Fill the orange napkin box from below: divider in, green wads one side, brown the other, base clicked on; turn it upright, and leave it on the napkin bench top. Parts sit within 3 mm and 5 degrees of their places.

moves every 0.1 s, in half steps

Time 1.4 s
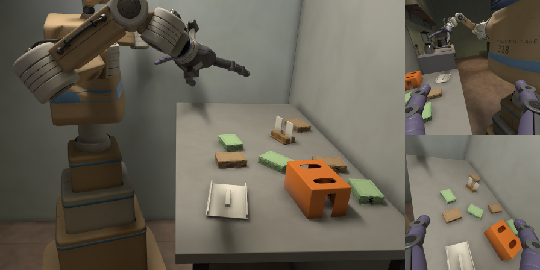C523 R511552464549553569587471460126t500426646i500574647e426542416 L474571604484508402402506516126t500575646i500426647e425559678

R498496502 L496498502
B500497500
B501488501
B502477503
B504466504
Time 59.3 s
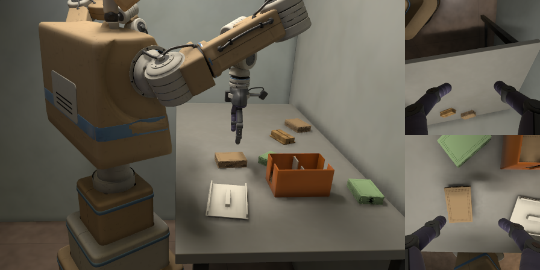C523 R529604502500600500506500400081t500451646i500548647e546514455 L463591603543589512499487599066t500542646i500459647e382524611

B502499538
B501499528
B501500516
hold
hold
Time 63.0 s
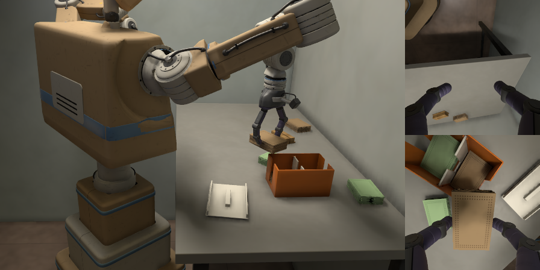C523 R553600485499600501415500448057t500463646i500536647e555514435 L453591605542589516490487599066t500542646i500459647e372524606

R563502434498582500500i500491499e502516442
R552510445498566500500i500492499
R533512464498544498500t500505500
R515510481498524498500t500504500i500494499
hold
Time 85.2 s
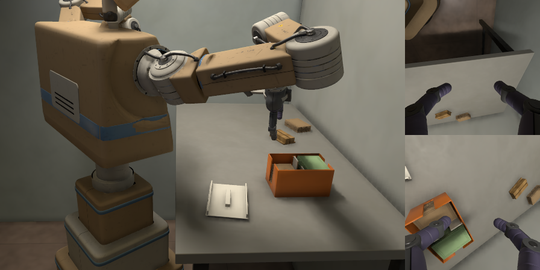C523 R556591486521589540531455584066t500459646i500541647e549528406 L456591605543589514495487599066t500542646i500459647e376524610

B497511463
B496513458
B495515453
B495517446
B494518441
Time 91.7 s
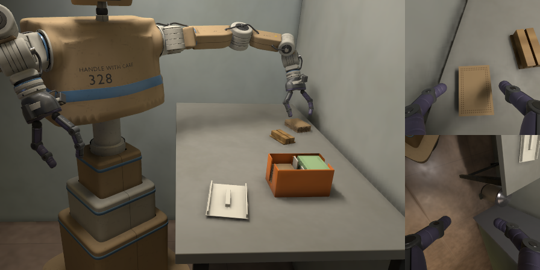C523 R426591425541589482586455475066t500459646i500541647e346528426 L606618598518586452406500466081t500549646i500452647e538545620

L490516495
L492532497
L494542498t500494500i500505500
L496536498t500488500i500511500
L498520500500498498500i500511500
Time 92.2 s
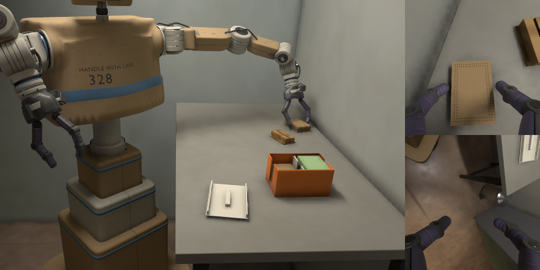C523 R426591425541589482586455475066t500459646i500541647e346528426 L605627597518586452406500465067t500541646i500458647e537549622

L498508500t500496500i500500499
L496498502t500499499i500506499
Lt500495499i500512498
Lt500492499i500517498
Li500513498
Lt500489499i500513499
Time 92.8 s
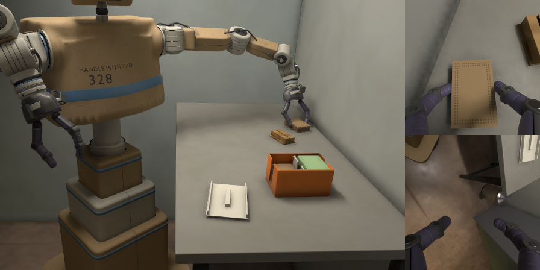C523 R426591425541589482586455475066t500459646i500541647e346528426 L605628598519586452407500464059t500539646i500463646e536549623

hold
L498494498t500489498i500513498
hold
L498496500t500492499
Lt500494499i500511498
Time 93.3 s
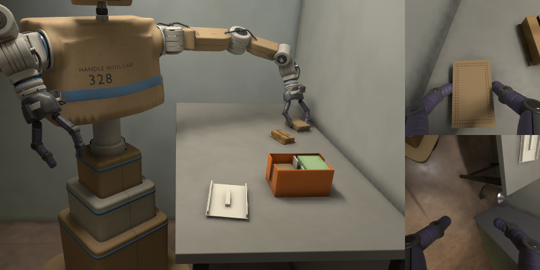C523 R426591425541589482586455475066t500459646i500541647e346528426 L605628597519586452407500464055t500537646i500465646e536549623

Lt500495500i500509499
L496488498t500497500i500506500
L496476496i500505500
L489468481500502500500t500498500i500504500
L481468455500504500500
L471468424500504500500
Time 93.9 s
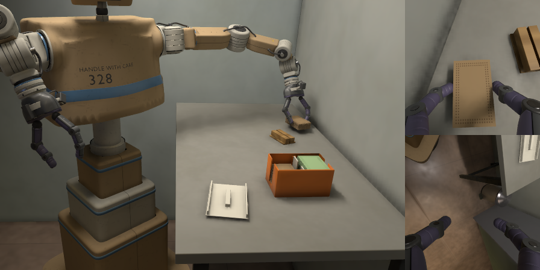C523 R426591425541589482586455475066t500459646i500541647e346528426 L603623592518586452406500465056t500538646i500464647e535547625

L465470399500506500500t500497499
L460468383500508500500t500494499i500506499
L456468377500508502500i500507499
L456470381500508502500i500508499
L458472383500508500500e517484459
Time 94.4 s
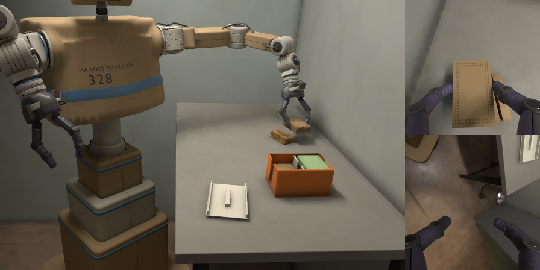C523 R426591425541589482586455475066t500459646i500541647e346528426 L593616561515586451404500471056t500537646i500464647e536545624

L458470383498508500500t500495500i500507499e519480451
L458468381498510500500t500496500
L458470381500510500500
L458470379500508500500i500506499
L458470381498508500500i500505499e520504415
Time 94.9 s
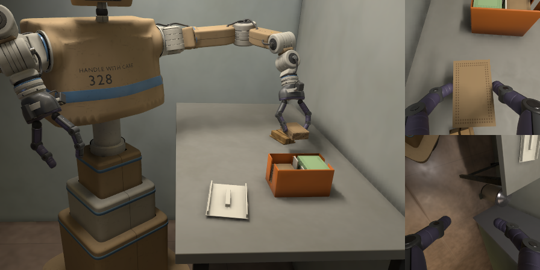C523 R426591425541589482586455475066t500459646i500541647e346528426 L583609532511586451402500479056t500537646i500464647e542540607

L458470381498508500500t500497499e516516407
L458472381498508500500e513518399
L458472383498508500500t500496499i500506499e503510392
L458470383500508500500t500494499i500507499
L458470381500508500500t500493499i500509499
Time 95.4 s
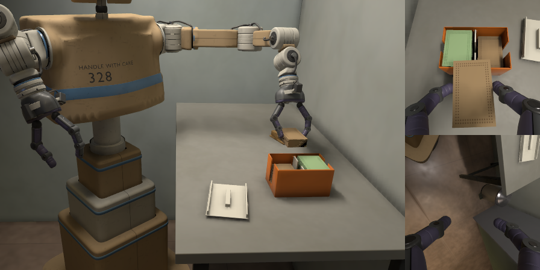C523 R426591425542589482586455475066t500459646i500541647e346527426 L571601496507586449401500487056t500537646i500464646e543542580

L461482391498506498500
L468496410498504498500
L478508436498504500500t500495500i500508499
L486516467
L495514490t500496500i500506499
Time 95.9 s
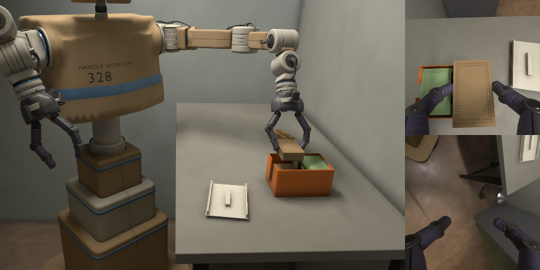C523 R426591424542589482586455475066t500459646i500541647e346527426 L564602474504586449400500491056t500537646i500465646e537541558

L498506500
L498500504500500498500t500497499i500505499
hold
L500496504
Lt500495500
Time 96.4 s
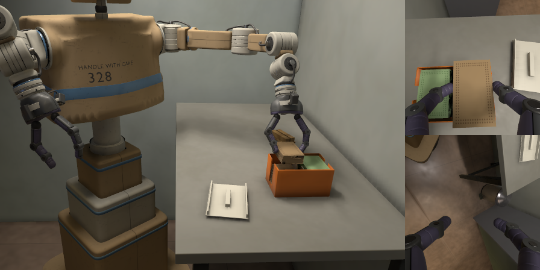C523 R426591425542589482586455475066t500459646i500541647e346527426 L564603473505586449400500491056t500538646i500465646e537541558

Lt500494499i500507499
Lt500493499i500509499
hold
L498498506t500495500i500508499
L499498508t500496500
Li500507499
L498498504t500497499i500506499
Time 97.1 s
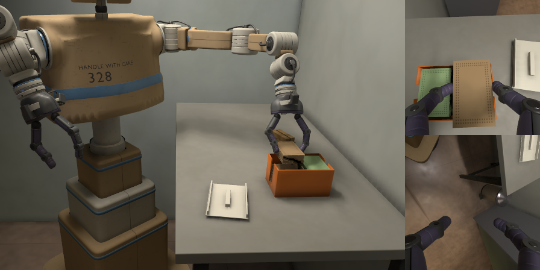C523 R426591425542589482586455475066t500459646i500541647e346527426 L564603474505586449400500491056t500537646i500465646e537541558

Li500505500
Re504508500 Lt500497500
L496504502500502502500t500495500i500506500
L494512502t500494500i500507499
L494524502t500495499
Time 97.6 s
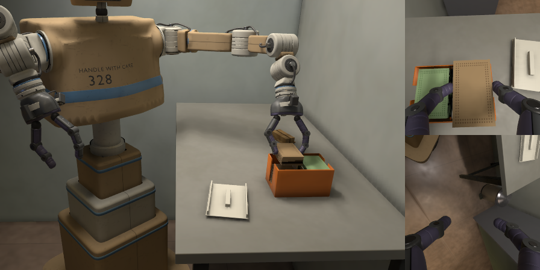C523 R426591425542589482586455475066t500459646i500541647e346528426 L563604473504586449400500492056t500537646i500464647e537543558

L496544504t500496500i500506499
L498540504500502500500t500497499
L500524504i500505499
L498512504
hold
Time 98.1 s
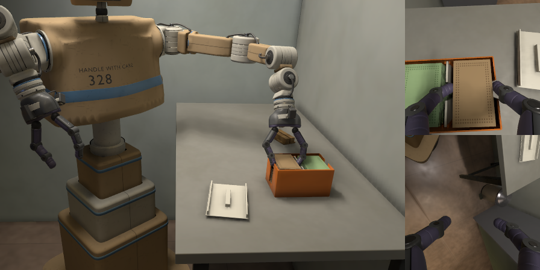C523 R426591425542589482586455475066t500459646i500541647e346528426 L563613473503586449400499493056t500538646i500464647e537548558

Lt500495500i500507499
Lt500494500i500508499
Rt500504500i500496500
R500498502498496502500t500512500i500488500
R500500502494490506500t500512500i500488500 L500498504498498500500t500496499i500506499
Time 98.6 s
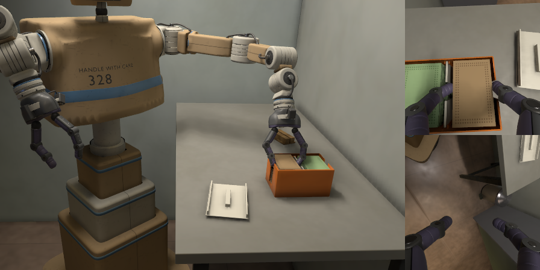C523 R426591425541589482586455477058t500463646i500537647e346528426 L563613473503586449400500493056t500537646i500464647e537548558

R502502500485474515500t500512500i500488500e528470500 L500500504t500499500i500503500
R506504498476454524500t500511500i500488500e544448503 Lt500501500i500499500
R506506496470440534500t500504500i500494499 L500500504t500503500i500497500e494510494
R504510496469434538500t500502500i500497500e570450505 L500498504t500504500i500495500
R504512496473428542500t500502499i500497499e576450509 L498488502
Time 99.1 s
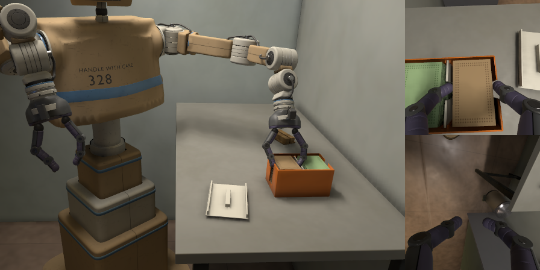C523 R427594423527594477594479526031t500476646i500523646e358517426 L563614473504585448400499492062t500540646i500462647e537550558

R506508496475428542500t500506498i500492498e576462509 L498472504
R506510496479426545500t500501500i500499500e580474507 L495454508500502498500
R504512496483428545500t500503500i500495499e579476513 L493438512500506494500
R506512494487426545500t500498501i500501501e581472522 L484444531503522484500
R506510494491426547500t500503499i500495499e581478524 L474462556506540472500
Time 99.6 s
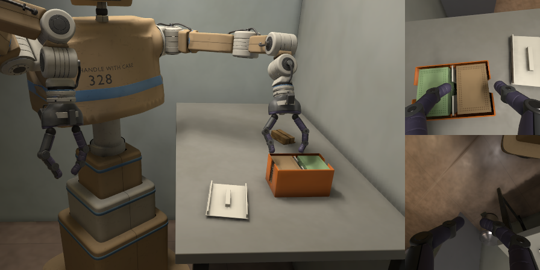C523 R428598421505596471555522580022t500480645i500518646e378508430 L562602476505586449400506500066t500542646i500459647e539544562

R506510496493426548500t500499501i500502501e579488523 L464472580509558463500
R504510496497426548500 L457480593511570455500
R504512494503426550500t500499501 L453482601513576451500
R506512494507428551500 L451480601515580451500e506468585
R504512494509430551500 L453482599517580453500e498454582
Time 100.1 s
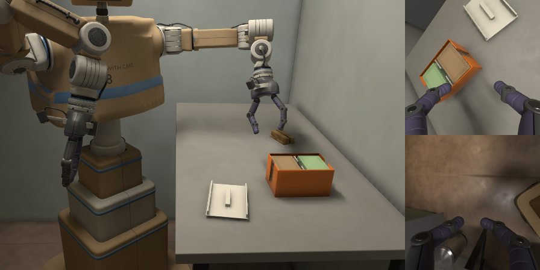C523 R430601419482592466478530593025t500479646i500520646e398507437 L552596500511587452430541558066t500542646i500459647e544539586

R505512492513430551500 L451482603517580453500e492460584
R502512494515440545500 L451482603519580455500e489468579
R502508496513452537500 L453482599521578457500e483466573
R500504498508468525500 L458484585519570461500e480470563
R498502500503484510500 L465488570516556469500e482480551
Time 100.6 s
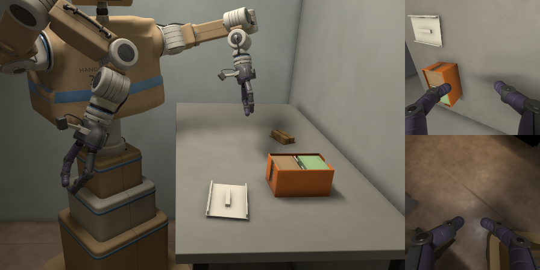C523 R431604418465586463430502571025t500479646i500520646e412511444 L540592527516588456505544590066t500542646i500459647e540530609

R496500498502494504500 L473490546511538481500e488488531
L484492523507520490500
R498500500 L493496510504508496500
hold
hold
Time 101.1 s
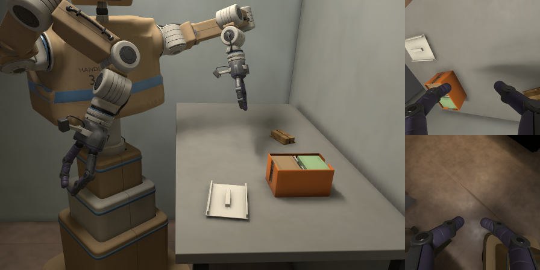C523 R431604417464586463428500569025t500479646i500520646e413511444 L537591533517589458526537589066t500542646i500459647e538529614

hold
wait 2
R494498500 L496496498
L494496498
R494498500
hold
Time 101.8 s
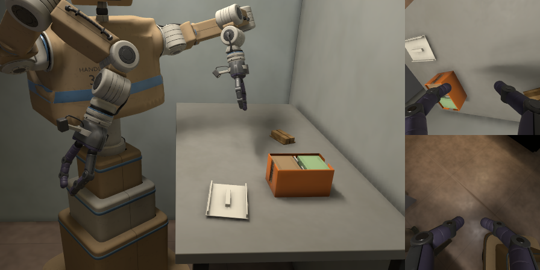C523 R430604417464586463428500569025t500479646i500520646e413511444 L537591533517589458526537589066t500542646i500459647e538528613

L498498500
hold
B500500503
L496496500 B502501512
B504502525
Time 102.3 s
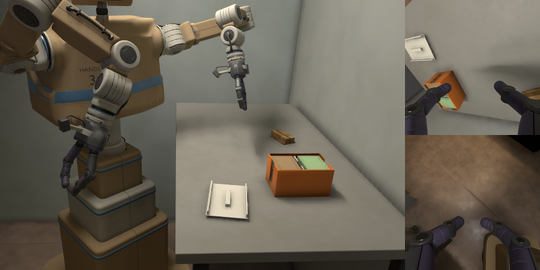C523 R432604417465586462427500568025t500479646i500520646e415511444 L537591535518589458525537590066t500542646i500459647e537528615

B505503538
B506503548
B508504557
B509505565
B509505572
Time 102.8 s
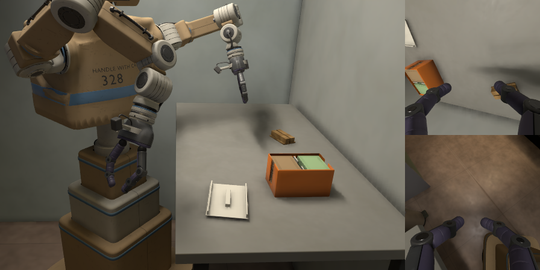C523 R457604421472586457417500555025t500479646i500520646e439511444 L541591554524589462509537592066t500542646i500459647e526528636

B509505574
B510506574
B510506575
B510505572
B509505566
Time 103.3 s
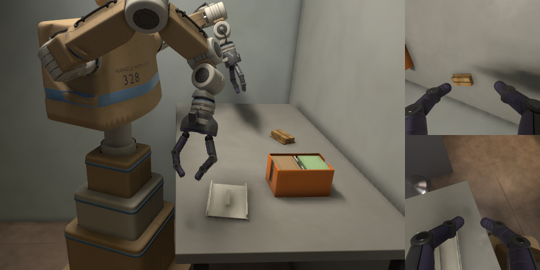C523 R500604438486586450404500527025t500479646i500520646e472511453 L539591590535589471481537591066t500542646i500459647e502528661

B508505559
B506504548
B505502539
B503501527
B502501515
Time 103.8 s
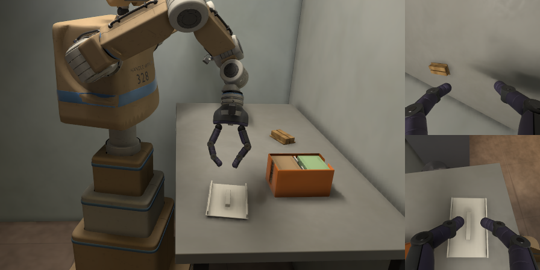C523 R520604452494586449401500511025t500479646i500520646e491511463 L534591609539589477466537586066t500542646i500459647e485528673

hold
hold
hold
R498506496
R500518494
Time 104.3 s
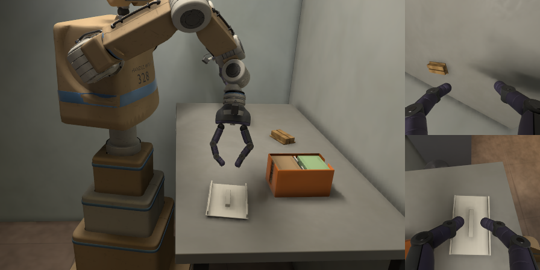C523 R521605453495586449400500510025t500479646i500520646e492511464 L533591611539589478465537586066t500542646i500459647e484528674

R500536496500498500500
R498552498
R498560498
R498562498
R498562498
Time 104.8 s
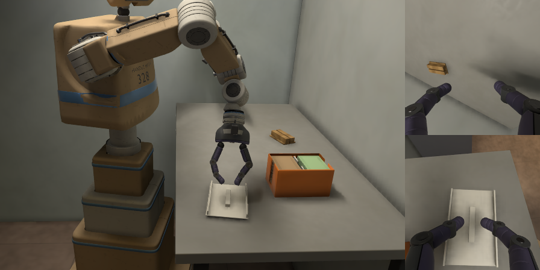C523 R522619453495586448400500509025t500479646i500520646e497521464 L533591611539589478465537586066t500542646i500459647e484528674

R498556498t500505500i500495500
R496540498
R496524498t500505500
Rt500505500i500495500
R496502500t500505500i500495500
